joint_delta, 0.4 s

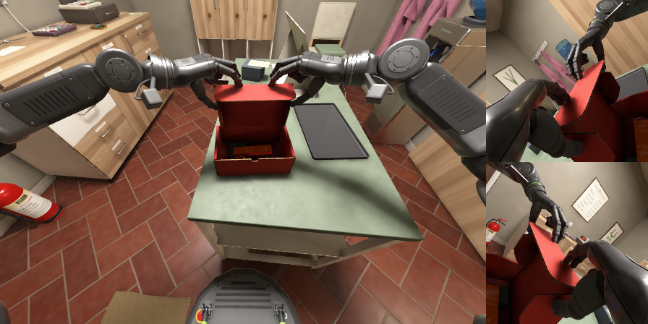R joints 90 51 -62 95 119 -44 -36, 581 -108 219, 28 52 -80, 30 75 59, 64, tips 13 10 124, 23 89 125, 6 89 125, -10 41 60, -22 40 54. L joints 107 49 -85 102 110 -26 -18, 575 49 218, 33 -49 -81, -36 72 -59, 70, tips 14 -6 125, 24 -91 126, 6 -90 125, -10 -41 61, -22 -40 55. Torso joints 171. Base. Head 0 41. Camera 167 0 444, 62 0 -78, 1 -100 0

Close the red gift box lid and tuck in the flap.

R394511582513620456344501t501500500i500501500m500501500r501500501l500500501 L356523628522643460283483t502495500i500503500m500504500r500500499l501500499 B500500500 E499500
